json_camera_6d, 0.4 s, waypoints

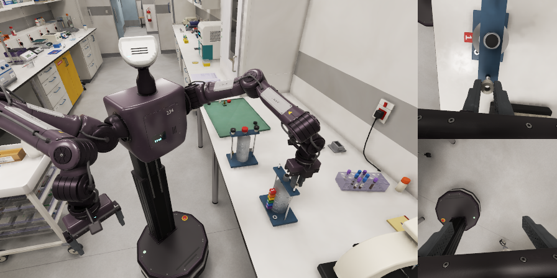R -309 277 620, 1 81 59, -69 43 -58, 110. L 342 175 840, 1 80 60, 98 -12 14, 19. Base. Camera 901, -1 -81 -59
{"right": {"position": [-0.309, 0.277, 0.620], "rotation": [0.719, 0.407, -0.563, -0.695, 0.431, -0.576], "gripper": 0.110}, "left": {"position": [0.342, 0.175, 0.840], "rotation": [-0.184, -0.585, 0.790, 0.983, -0.118, 0.142], "gripper": 0.019}, "base": [0.000, 0.000, 0.000]}

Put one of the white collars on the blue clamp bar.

{"right": {"position": [-0.309, 0.276, 0.621], "rotation": [0.719, 0.406, -0.564, -0.695, 0.430, -0.577], "gripper": 0.110}, "left": {"position": [0.343, 0.192, 0.855], "rotation": [-0.184, -0.583, 0.791, 0.983, -0.117, 0.142], "gripper": 0.014}, "base": [0.000, 0.000, 0.000]}
